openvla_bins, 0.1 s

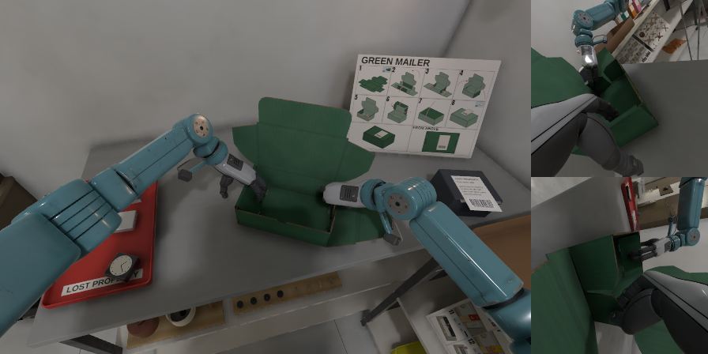R 183 52 670, 12 8 99, -98 -17 13, 0, tips 16 39 123, 21 50 125, 4 51 124. L -64 52 682, -3 66 75, -99 -9 5, 77, tips 15 -1 125, 21 -93 125, 4 -93 125. Base. Head 0 48. Camera 1410, 0 -67 -74

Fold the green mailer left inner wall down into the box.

128 128 128 128 128 128 0 128 128 128 128 128 128 128 128 128 128 128 128 128 128 128 204 128 128 128 128 128 128 128 128 128 128 128 128 128 128
